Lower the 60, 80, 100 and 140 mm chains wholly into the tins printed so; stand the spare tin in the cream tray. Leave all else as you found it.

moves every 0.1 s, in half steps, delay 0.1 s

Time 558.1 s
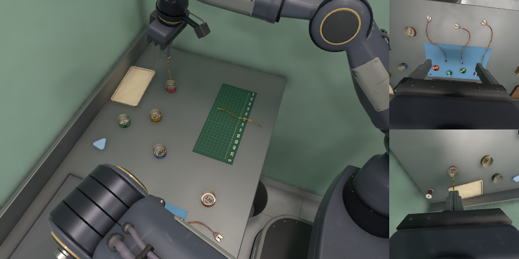C556 R477625392479597512450500413001e562572354 L477621267500600500463500407110e539550221

hold
hold
hold
hold
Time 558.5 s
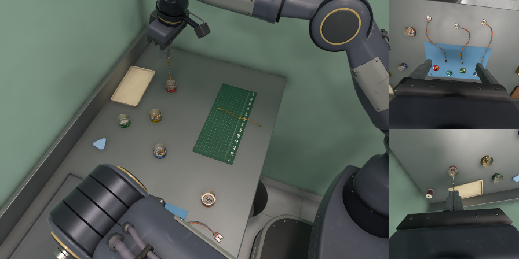C556 R477625392479597512450500413001e562572354 L477621267500600500463500407110e539550221

hold
hold
hold
R503512499
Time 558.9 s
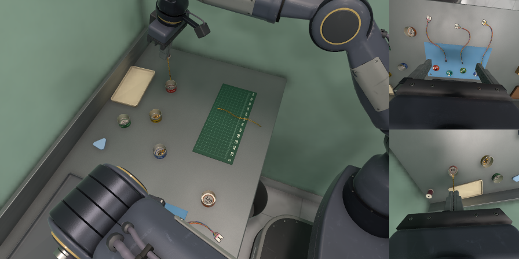C556 R477625392479597512450500413001e562572354 L477621267500600500463500407110e539550221

R503530499
R503546499
R503554499
R503558499
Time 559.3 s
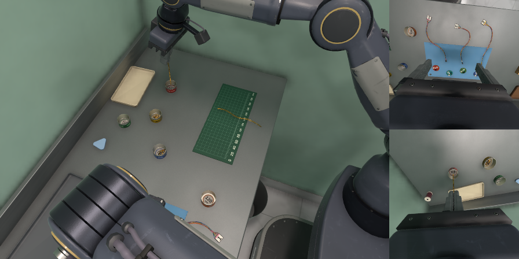C556 R477634391479597512450500413001e563572355 L477621267500600500463500407110e539550221

R505558498
R505552498
R503540497
R503532497
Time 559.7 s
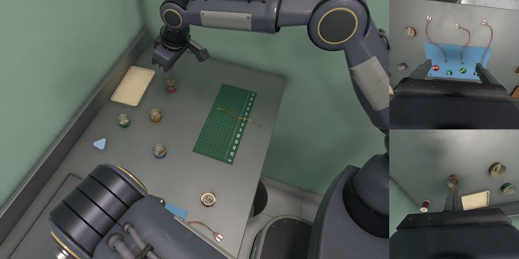C556 R478644391479597512450500413001e562573356 L477621267500600500463500407110e539550221

R503522499500500500515
R503510499
hold
hold
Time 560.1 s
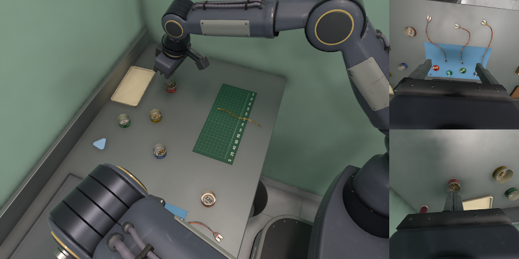C556 R478649391479597512450500413004e562574357 L477621267500600500463500407110e539550221

hold
hold
hold
hold
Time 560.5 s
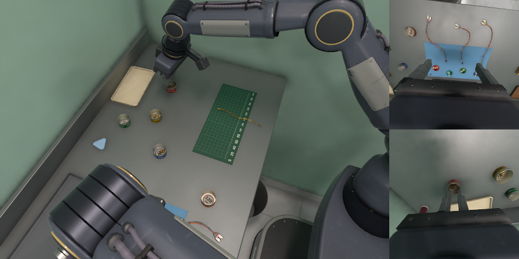C556 R478649391479597512450500413016e562574357 L477621267500600500463500407110e539550221

hold
hold
R512488492498498499512
R524478485497496497500
R544474476497492492500
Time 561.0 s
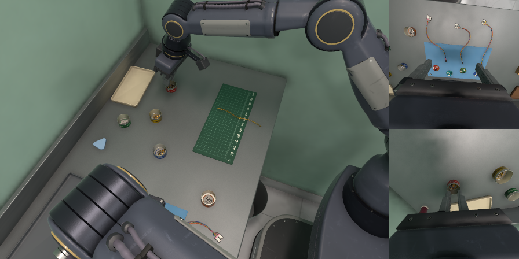C556 R480647390480597511451500413016e564572356 L477621267500600500463500407110e539550221

R560478463496488489500
R574486457495486487500
R584494450493486486500
R584504450493484486500
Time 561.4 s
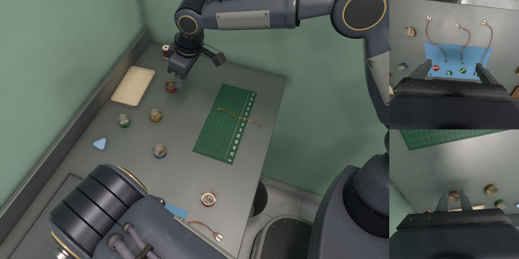C556 R493644383487599507458501409028e574562355 L477621267500600500463500407110e539550221

R584510450493484486500
R574514457495488487500
R563516462495490487500
R545516474495492491500
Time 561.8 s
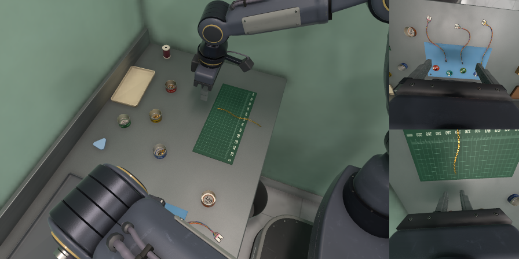C556 R509646373496600502468500405028e582557354 L477621267500600500463500407110e539550221

R530514483496494494500
R515508491
hold
hold
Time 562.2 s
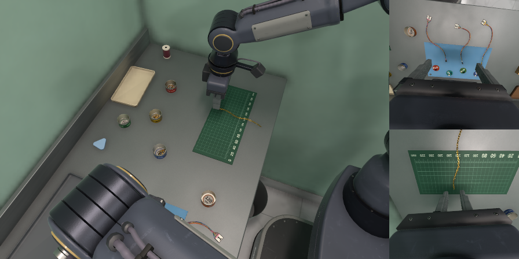C556 R515649370500600500471500404028e584556354 L477621267500600500463500407110e539550221

hold
R503510499
R503520499
R503524499
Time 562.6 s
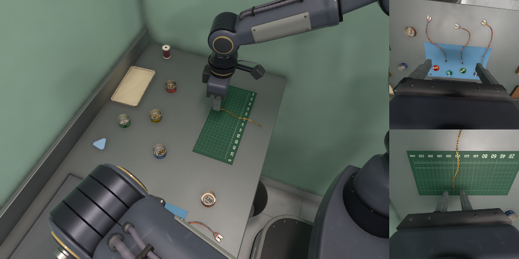C556 R515652370500600500471500404028e583557354 L477621267500600500463500407110e539550221

R503522499
R503516499
R503510499
R501504498
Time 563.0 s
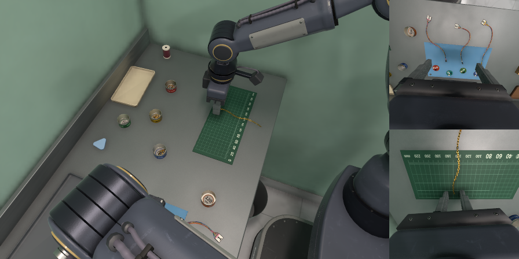C556 R515655370500600500471500404028e582558354 L477621267500600500463500407110e539550221

hold
R500500500500500500472
hold
hold
hold
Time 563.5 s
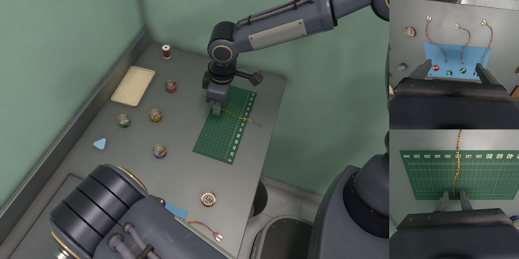C556 R515655370500600500471500404020e581558354 L477621267500600500463500407110e539550221

hold
hold
hold
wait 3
R513486491501498503500
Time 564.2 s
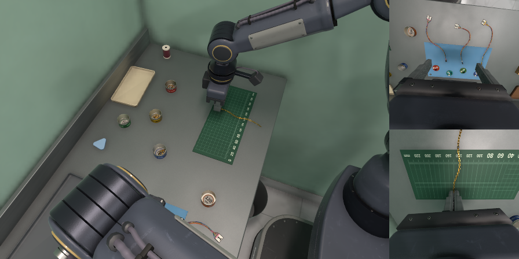C556 R515655370500600500471500404001e581558354 L477621267500600500463500407110e539550221

R525472483502500505500
R538454478503500508500
R550444472502500510500
R559436467502500510500
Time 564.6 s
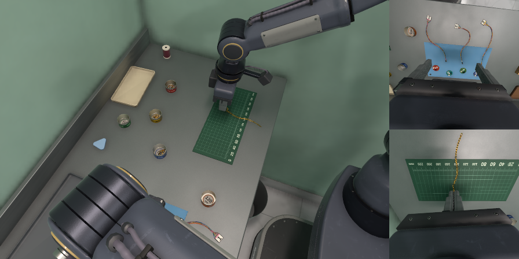C556 R521648366496600501472500404001e593551351 L477621267500600500463500407110e539550221

R559434465502500510500
R559434465502500510500
R557438466503500508500
R547448473503500508500
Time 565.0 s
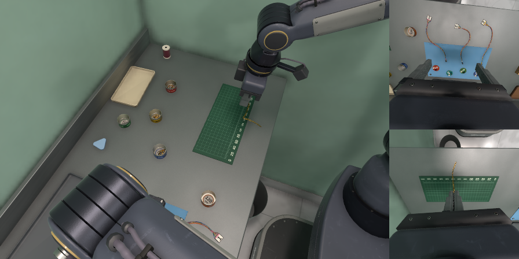C556 R533635359488599503472500404001e614545346 L477621267500600500463500407110e539550221

R538452478502500510500
R529460484502500510500
R520464489502500510500
R511460494502500510500
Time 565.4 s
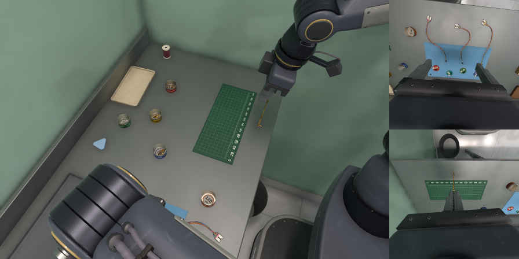C556 R541625355480598506472500404001e628545343 L477621267500600500463500407110e539550221

R503454497502500510500
R501454498503500508500
R501464498502500505500
R500480500
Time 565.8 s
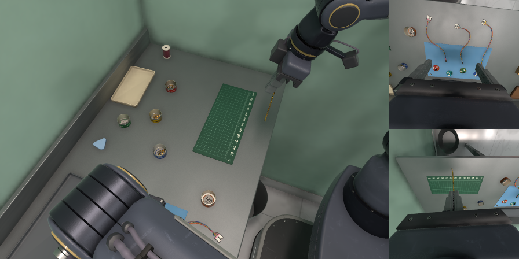C556 R541616354474596507472500404001e633545342 L477621267500600500463500407110e539550221

hold
hold
hold
R503498499
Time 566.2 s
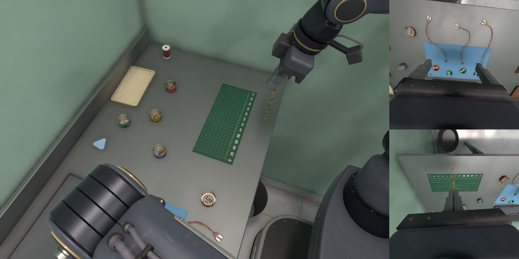C556 R541615355474596507472500404001e634545342 L477621267500600500463500407110e539550221

hold
hold
hold
hold
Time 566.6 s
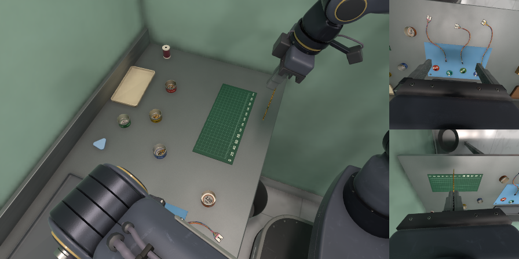C556 R541615355474596507472500404001e634546342 L477621267500600500463500407110e539550221

hold
R492500499502500501500
R480500500501500503500
R464498501501500503500
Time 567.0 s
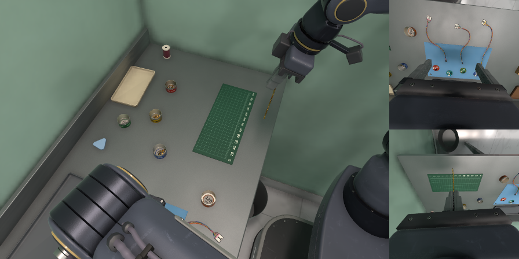C556 R539615355473596508472500404001e632545342 L477621267500600500463500407110e539550221

R449496501502500505500
R429498501501500507500
R415498504503500508500
R400498503503500508500
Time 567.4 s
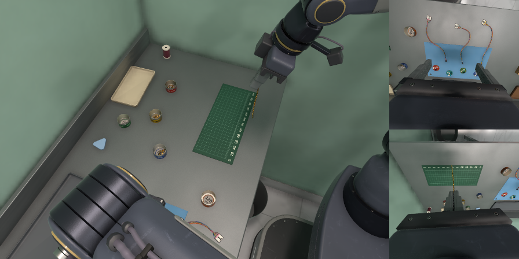C556 R525615355469595509471500404001e620545344 L477621267500600500463500407110e539550221

R394496503502500510500
R395496503502500510500
R397496504504500511500
R393498504504500511500
